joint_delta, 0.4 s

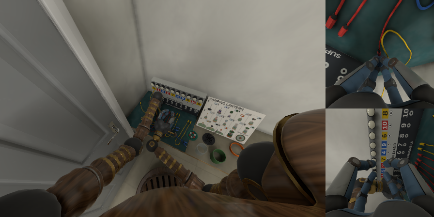R joints -20 -13 -20 105 -94 -76 -47, 560 -153 216, 80 -59 0, 42 57 -71, 36, tips 0 -28 179, 27 0 179, 0 28 179, -28 0 179. L joints -28 30 0 64 -15 -77 0, 780 -51 44, 37 10 -93, -82 51 -27, 0, tips 0 10 182, 9 -1 184, -1 -8 183, -9 1 183. Torso joints 511. Base. Head -10 54. Camera 107 -14 946, 57 -11 -81, -18 -98 0

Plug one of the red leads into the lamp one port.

R500500500500500500500499i500500500m500500500r500500500 L500501500498500501500500t500459470i444501454m501557454r557500453 B500500500 E500500
